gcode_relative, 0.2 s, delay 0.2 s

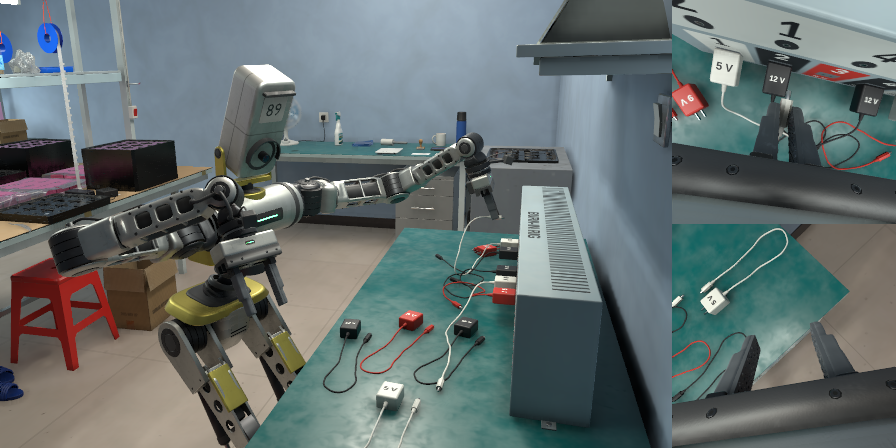R 450 -351 205, 53 -11 -84, -20 -98 0, 54. L 498 518 178, 34 12 -93, 34 -94 0, 11. Base. Camera 1126 -1007 605, -60 76 -27, 79 61 -3

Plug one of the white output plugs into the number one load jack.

T2 G91 G1 X5.1 Y3.1 Z-0.7 A-0.1 B-0.1 C0.2 S0.0
